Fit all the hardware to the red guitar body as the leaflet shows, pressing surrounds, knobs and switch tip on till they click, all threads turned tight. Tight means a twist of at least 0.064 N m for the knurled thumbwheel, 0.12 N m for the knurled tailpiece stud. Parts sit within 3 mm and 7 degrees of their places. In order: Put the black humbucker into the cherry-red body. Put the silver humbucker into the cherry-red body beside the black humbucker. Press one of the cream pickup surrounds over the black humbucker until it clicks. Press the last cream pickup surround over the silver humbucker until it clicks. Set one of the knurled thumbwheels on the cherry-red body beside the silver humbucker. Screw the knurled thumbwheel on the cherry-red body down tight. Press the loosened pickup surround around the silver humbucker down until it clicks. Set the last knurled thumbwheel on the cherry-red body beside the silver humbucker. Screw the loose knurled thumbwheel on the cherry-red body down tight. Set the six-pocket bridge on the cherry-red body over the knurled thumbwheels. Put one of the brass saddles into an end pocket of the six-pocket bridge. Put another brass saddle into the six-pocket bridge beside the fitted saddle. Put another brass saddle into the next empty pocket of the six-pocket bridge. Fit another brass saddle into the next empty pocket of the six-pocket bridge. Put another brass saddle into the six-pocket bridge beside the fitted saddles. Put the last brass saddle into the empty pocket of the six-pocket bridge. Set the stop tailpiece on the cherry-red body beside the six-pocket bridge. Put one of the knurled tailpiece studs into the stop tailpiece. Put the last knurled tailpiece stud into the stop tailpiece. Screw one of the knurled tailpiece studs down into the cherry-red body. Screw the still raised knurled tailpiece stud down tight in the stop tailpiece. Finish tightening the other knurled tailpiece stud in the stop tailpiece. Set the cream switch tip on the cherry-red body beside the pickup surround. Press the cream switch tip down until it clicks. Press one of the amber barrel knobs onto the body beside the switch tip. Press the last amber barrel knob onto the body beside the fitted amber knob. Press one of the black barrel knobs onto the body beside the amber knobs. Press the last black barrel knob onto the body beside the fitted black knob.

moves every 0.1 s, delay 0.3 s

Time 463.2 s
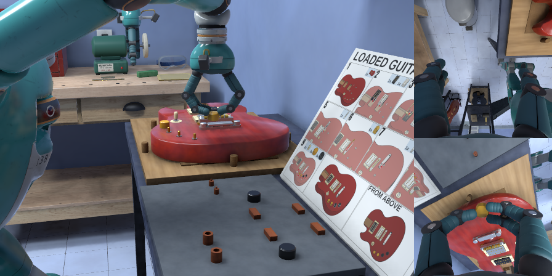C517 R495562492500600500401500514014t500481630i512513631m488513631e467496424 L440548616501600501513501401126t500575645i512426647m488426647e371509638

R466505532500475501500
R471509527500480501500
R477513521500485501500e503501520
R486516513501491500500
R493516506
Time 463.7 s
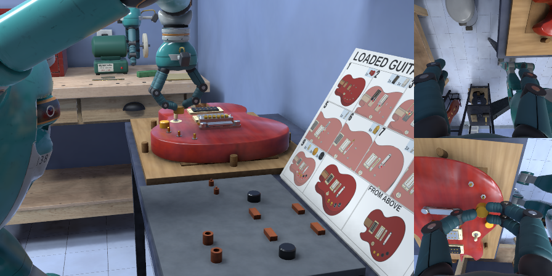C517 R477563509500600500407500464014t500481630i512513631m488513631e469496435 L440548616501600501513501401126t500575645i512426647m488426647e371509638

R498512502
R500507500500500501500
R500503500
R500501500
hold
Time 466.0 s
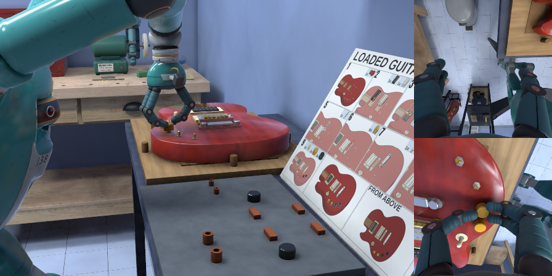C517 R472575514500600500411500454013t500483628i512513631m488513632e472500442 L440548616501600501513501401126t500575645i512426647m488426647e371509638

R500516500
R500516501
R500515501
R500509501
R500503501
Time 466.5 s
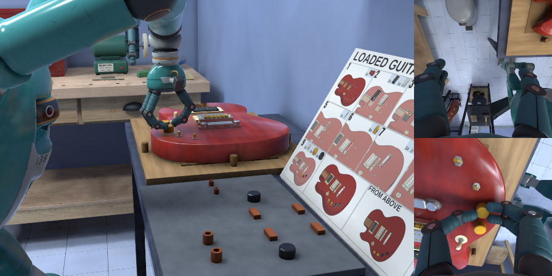C517 R472576514500600501411500454013t500483628i512513630m488513631e472501442 L439548616501600501513501401126t500575645i512426647m488426647e371509638

R500500501
R500498501
hold
hold
hold
Rt500513492i500488493m500487493
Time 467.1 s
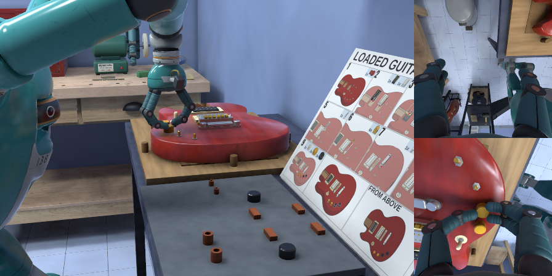C517 R472575514499600500411499454012t500483629i512512632m488513632e472501442 L440548616501600501513501401126t500575645i512426647m488426647e371510638

Rt500500499i500499500m500499500
Rt500498500i500501500m500501500
Rt500497500i500503500m500503500
Rt500496500i500505500m500505500
Rt500492500i500510499m500509499
Rt500489501i500509499m500508499
Rt500489501
hold
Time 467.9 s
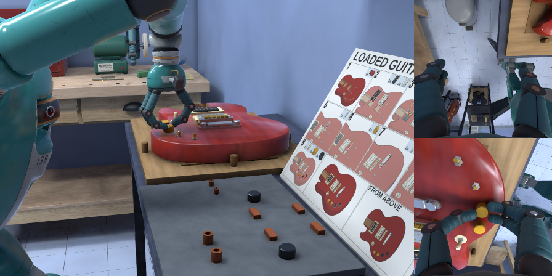C517 R472575514499600500411499454018t500481629i512516632m488516632e472501442 L440548616501600501513501401126t500575645i512426647m488426647e371510638

Rt500490502i500501500
hold
Rt500490502
hold
Rt500490502
hold
Rt500490503
R505493503t500489503
R505485502
R509479498
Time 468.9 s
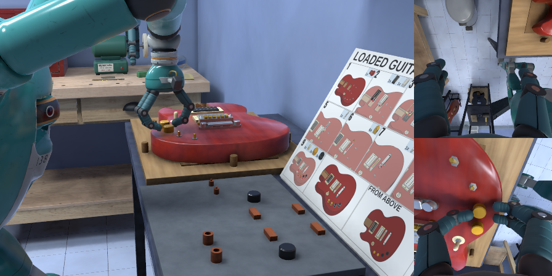C517 R471576513499600500411499454030t500476628i512523631m488523631e472501442 L440548616501600501513501401126t500575645i512426647m488426647e371510638

R510479488500498500500t500501500
R514485477500497500500t500508499
R519490468500496500500t500509499e494498470
R524494462499495500500e493500467
R527496458499494500500
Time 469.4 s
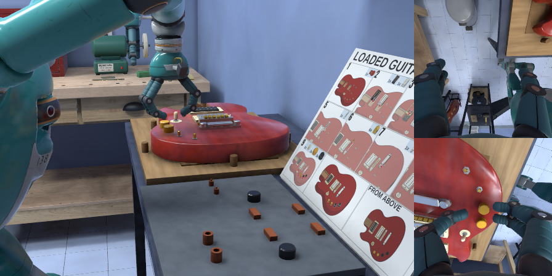C517 R475568511500600500412500452038t500469631i512523631m488523631e471498438 L440549616501600501513501401126t500575645i512426647m488426647e371509638

R528499456500493500500
R528501455500492500500
R528504455499492500500
R528508457499493500500
R528513457500493500500e492511477
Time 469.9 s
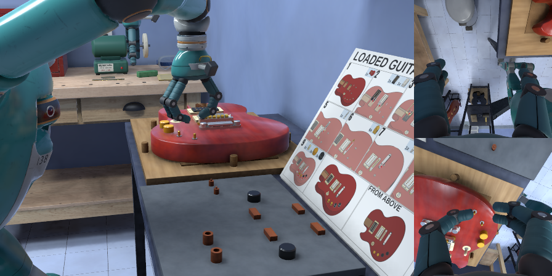C517 R489565489500600501418501443031t500476630i512523631m488523631e467500420 L440548616501600501513501401126t500575645i512426647m488426647e371509638

R527516457500493500500e492509480
R526518458500493500500
R526519459499494500500
R524519462499495500500
R521518468500495500500
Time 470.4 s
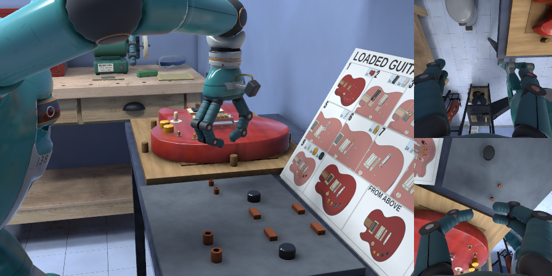C517 R504571465500600500426500432031t500476630i512523631m488523631e463506405 L440548616501600501513501401126t500575645i512426647m488426647e371510638

R515517476
R508516487
R503513495500499499500
R501509499
R500505500
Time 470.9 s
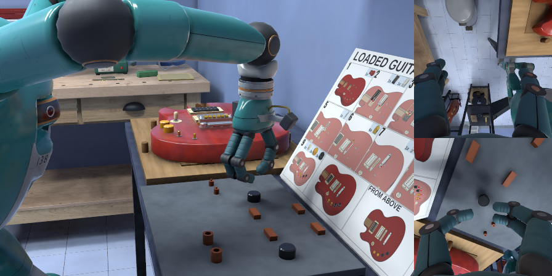C517 R515581448499600500432500427031t500476630i512523631m488523631e461513399 L440548616501600501513501401126t500575645i512426647m488426647e371509638

hold
hold
hold
R500504501
R500508501
R499508500
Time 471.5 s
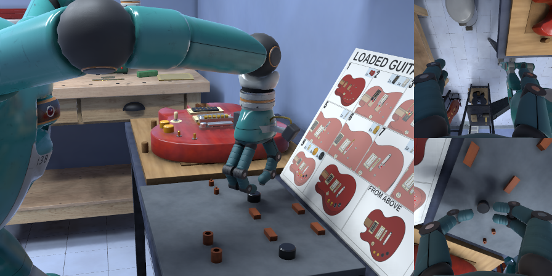C517 R516585448500600500432500426031t500476630i512523631m488523631e461515399 L440548616501600501513501401126t500575645i512426647m488426647e371509638

R500506500
R500504500
R500502500
hold
hold
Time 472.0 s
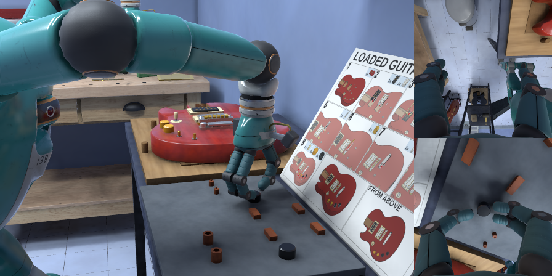C517 R516588448500600500432500426031t500476630i512523631m488523631e462516399 L440548616501600501513501401126t500575645i512426647m488426647e371509638

Rt500503500i500495500m500494500
hold
Ri500495500m500494500
Rt500503500i500495500m500494500
Rt500503500i500495500m500494500
Rt500504500i500495500m500494500
Rt500504499i500495499m500494499
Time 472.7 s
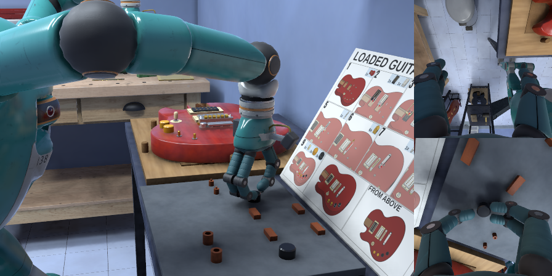C517 R516588448500600500432501426023t500478630i512519631m488518631e462516399 L440548616501600501513501401126t500575645i512426647m488426647e371509638

Rt500500499i500495500m500499499
Rt500502498i500498499m500497498
Rt500506496i500496497m500495497
Rt500510495i500495496m500493496
Rt500509495
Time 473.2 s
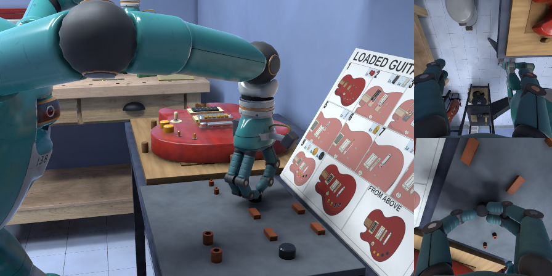C517 R516588448500600500432501426015t500481631i512513631m488512632e462516399 L440548616501600501513501401126t500575645i512426647m488426647e371509638

Rt500510495i500493497m500492496
hold
hold
R500495500
R500488500
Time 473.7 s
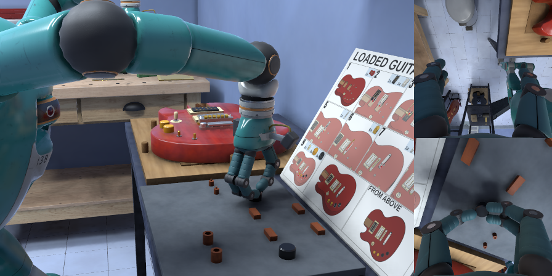C517 R516588448500600500432501426015t500481630i512513631m488512631e462516399 L440548616501600501513501401126t500575645i512426647m488426647e371509638

R499479501t500511494i500492496m500491496
R497473504e498486503
R493473512e499486505
R489478520
R483482528
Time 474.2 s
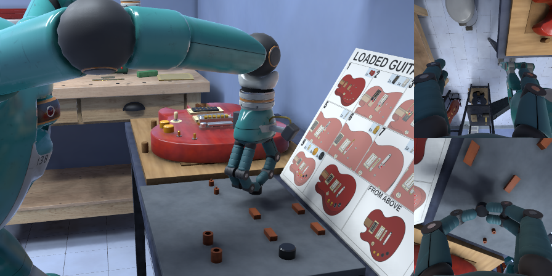C517 R515583448500600500432501426015t500481630i512513631m488512631e461514399 L440548616501600501513501401126t500575645i512426647m488426647e371510638

R479482535
R475483540
R474483542
R473485544e508486523
R473487544
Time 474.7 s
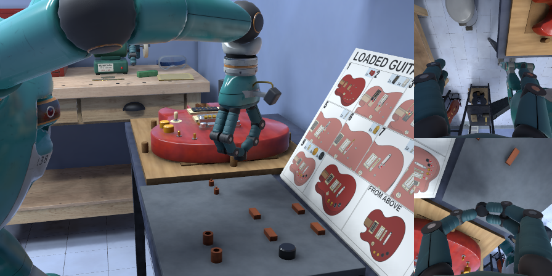C517 R508571460500600500432501426015t500481630i512513631m488512631e461508402 L440548616501600501513501401126t500575645i512426647m488426647e371510638

R472491545
R473495545
R473499544
R474502543e508492534
R478507536
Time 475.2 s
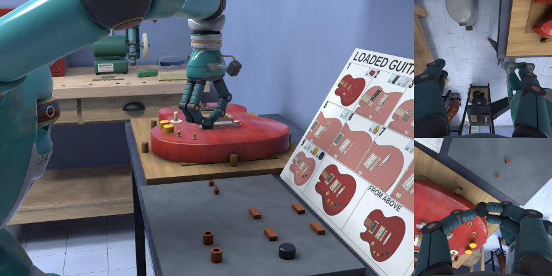C517 R493564484500600500433500426014t500481630i512513631m488512631e466502415 L440548616501600501513501401126t500575645i512426647m488426647e371510638

R483511527500500500500
R490514516
R495514507
R498511502
R500507500
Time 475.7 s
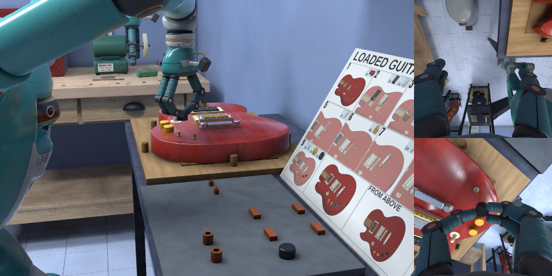C517 R480566504500600500433500426014t500481630i512513631m488512631e470499431 L440549616501600501513501401126t500575645i512426647m488426647e371509638

hold
hold
hold
hold
R500502501
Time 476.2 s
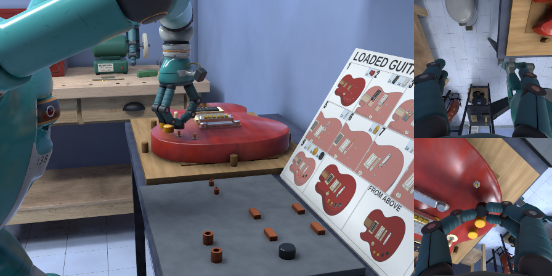C517 R479571506500600500432500426014t500481630i512513631m488512631e471501433 L440548616501600501513501401126t500575645i512426647m488426647e371509638

R499503501
R499503500
R500502500
hold
hold
hold
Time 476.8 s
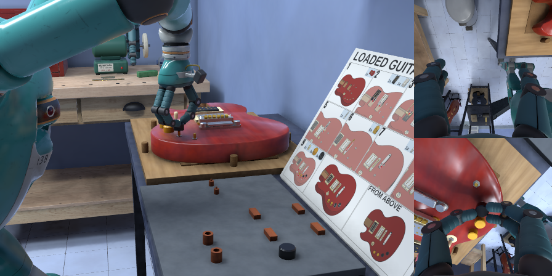C517 R478572506500600500432500426014t500481630i512513631m488512631e471502434 L440548616501600501513501401126t500575645i512426647m488426647e371509638

R500502500t500517489i500487492m500486491
R500505500t500525482i500480487m500479486
R500509500t500526480i500479486m500478485
R499511500t500527479i500478486m500477485
R499512500
R500514500
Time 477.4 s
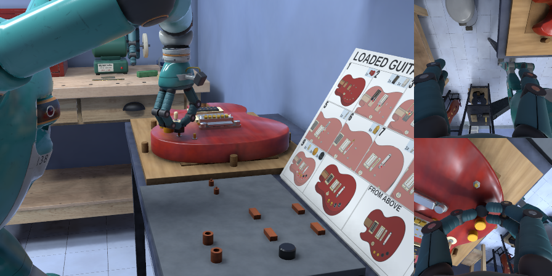C517 R478573506500600500432500426014t500481631i512513631m488512631e472502434 L440548616501600501513501401126t500575645i512426647m488426647e371509638

R500516500
R500518500
hold
R499516500
R499510500
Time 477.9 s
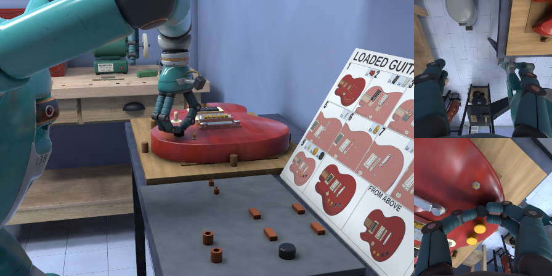C517 R479575506501600501432502426014t500482630i512513631m488513631e472504433 L439548616501600501513501401126t500575645i512426647m488426647e371509638

R499504500
R499501500
R499500500
hold
R500500500
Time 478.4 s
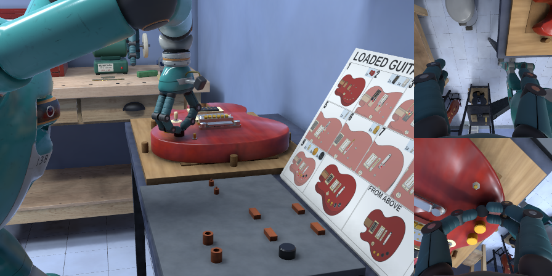C517 R479575506500600500432500426014t500482630i512513631m488513632e472504433 L440549616501600501513501401126t500575645i512426647m488426647e371510638

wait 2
R500500501t500515491i500488493m500487493
Rt500500499i500499500m500499500
R501500502t500498500i500501500m500501500
Rt500497500i500503500m500503500
Rt500495500i500504500m500504500
Rt500493500i500508499m500509499
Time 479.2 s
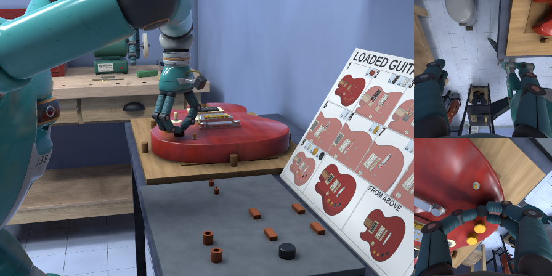C517 R478575506500600500432500426014t500482630i512513632m488512632e472504434 L440548616501600501513501401126t500575645i512426647m488426647e371509638

Rt500496500
Rt500499500i500505499m500505499
Rt500501499i500502499m500502499
Ri500501499m500501499
hold
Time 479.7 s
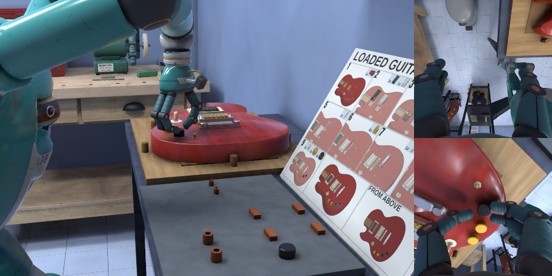C517 R479575507500600500432500426028t500475630i512521632m488520632e472504434 L440548616501600501513501401126t500575645i512426647m488426647e371509638

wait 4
R500499500
R500492499e497493499
R501485497
R504482490
R508482482
R512486472500499500500
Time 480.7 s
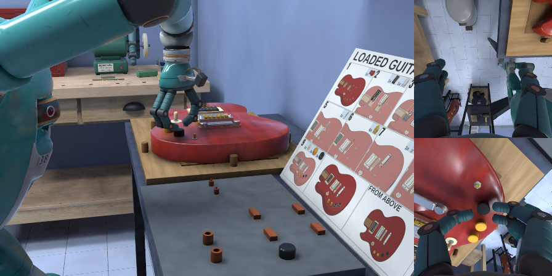C517 R479572506500600500433500426030t500476629i512523631m488523631e472503434 L440548616501600501513501401126t500575645i512426647m488426647e371509638

R515491463500498500500
R517496456500498500500
R519499452500497500500
R520502451e484505463
R520504451499498501500e484506467
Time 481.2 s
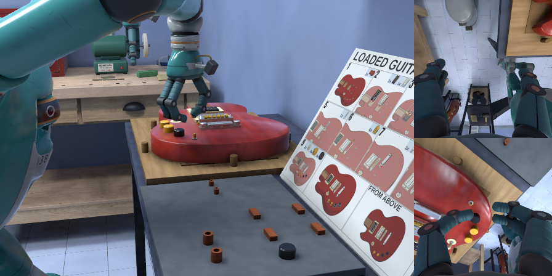C517 R485565492500600500434500425030t500476629i512523631m488523631e468501422 L440548616501600501513501401126t500575645i512426647m488426647e371509638

R519505452499497500500e484507470
R519507451500497500500e484509472
R519507451500497500500e484509474
R519507452499497500500e485508478
R520507452499497500500e486507481
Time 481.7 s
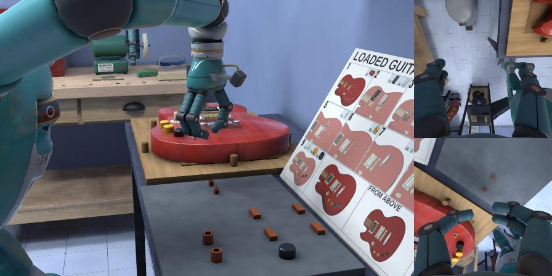C517 R496567466500600500438500422030t500476629i512523631m488523631e460504403 L440548616501600501513500401126t500575645i512426647m488426647e371510638

R519509452500497500500e487508483
R519509452500497500500
R519509452
R520508452499498500500
R519509452500497500500
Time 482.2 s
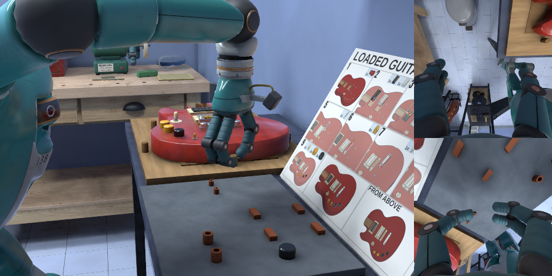C517 R507571439500600501442500418030t500476629i512523631m488523631e452509391 L440549616501600501513501401126t500575645i512426647m488426647e371509638

R519509452500497500500
R518510453
R516512460499498500500e502504501
R513514467
R509513479500499499500
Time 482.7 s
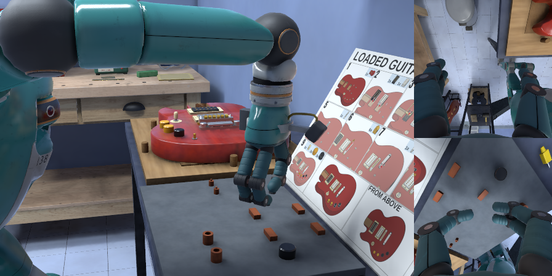C517 R518576413500600501446500416030t500476629i512523631m488523631e449514386 L440548616501600501513501401126t500575645i512426647m488426647e371509638

R505513489
R502510496
R500507499
hold
hold
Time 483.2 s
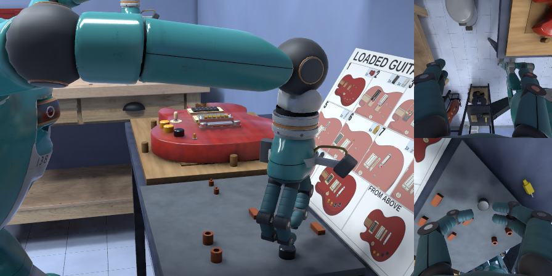C517 R523583400500600501447501415030t500476629i512523631m488523631e450517386 L440548616501600501513501401126t500575645i512426647m488426647e371510638

hold
R501505501
R501509501
R500509501
R500506500
R500503500
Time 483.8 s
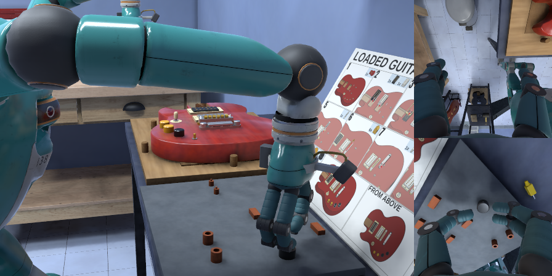C517 R523585400500600500447500415030t500476629i512523631m488523631e451517386 L440548616501600501513501401126t500575645i512426647m488426647e371510638

R500502500
hold
hold
hold
Rt500505500i500495500m500495500
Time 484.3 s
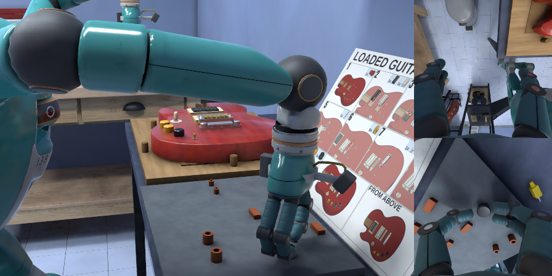C517 R523588400500600500447500415030t500476629i512523631m488523631e451518386 L440548616501600501513501401126t500575645i512426647m488426647e371510638

hold
Ri500495500m500495500
Rt500503500i500495500m500495500
Ri500495500m500495500
Rt500503500i500495500m500495500
Rt500503500i500495500m500495500
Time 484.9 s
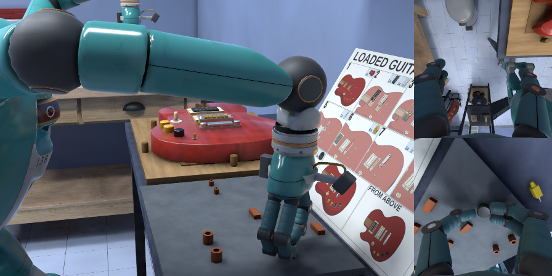C517 R523588400500600500447500415020t500481629i512518631m488518630e451519386 L440548616501600501513501401126t500575645i512426647m488426647e371510638

Rt500499500i500499500m500499500
Rt500503498i500497498m500497498
Rt500507495i500495496m500494496
Rt500510495i500493496m500493496
hold
Rt500511495i500491496m500491496
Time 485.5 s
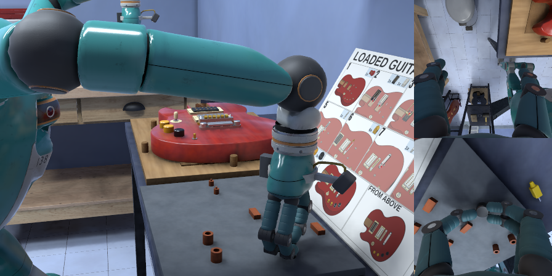C517 R523588400500600500447500415015t500481630i512513631m488514631e451518386 L440548616501600501513501401126t500575645i512426647m488426647e371510638

Rt500511494
hold
hold
R500495500
R500488500
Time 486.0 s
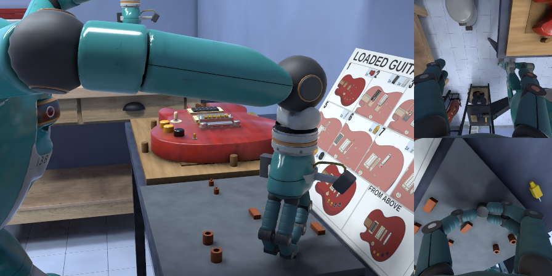C517 R523588400500600500447500415015t500482630i512514631m488514631e451518386 L440548616501600501513501401126t500575645i512426647m488426647e371510638

R499480502
R498476506
R495477514
R492481524
R489486534
